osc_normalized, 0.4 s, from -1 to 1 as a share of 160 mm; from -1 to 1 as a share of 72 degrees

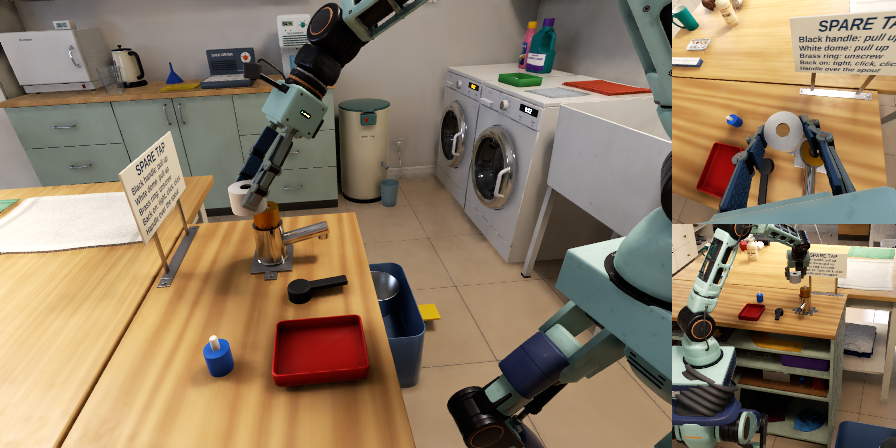R 569 -311 961, 61 14 -78, 21 -98 0, 56. Base. Camera 563 258 1206, -21 -84 -50, -96 27 -4

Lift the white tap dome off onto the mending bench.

[0.212, 0.384, -0.225, 0.003, -0.004, 0.088, 0.32, 0.000, 0.000, 0.000]
